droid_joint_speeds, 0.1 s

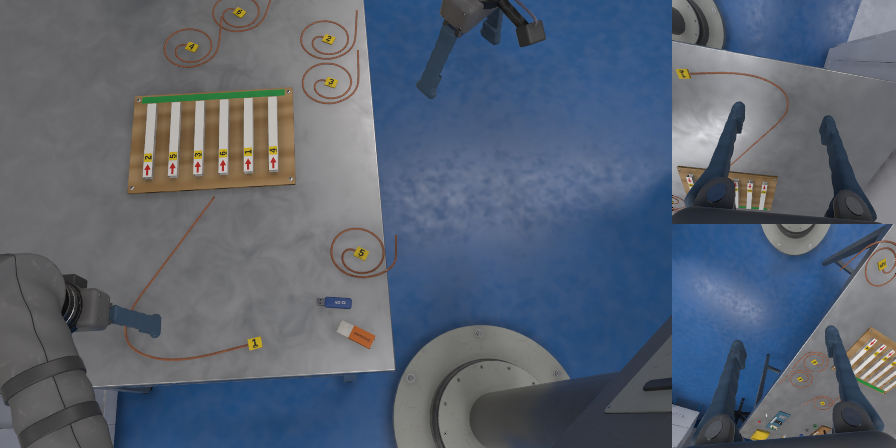R joints 87 39 -81 99 130 -121 101, 536 -180 200, 0 0 -100, 0 100 0, 124. L joints 68 52 -65 69 111 -112 11, 606 464 88, 1 0 -100, 63 78 0, 118. Camera 277 285 898, 26 -21 -94, -67 -74 -2

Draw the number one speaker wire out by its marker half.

[0.00, 0.00, 0.00, 0.00, 0.00, 0.00, 0.00, 0.00, 0.11, 0.09, -0.01, 0.16, 0.17, -0.18, 0.18, 0.00]
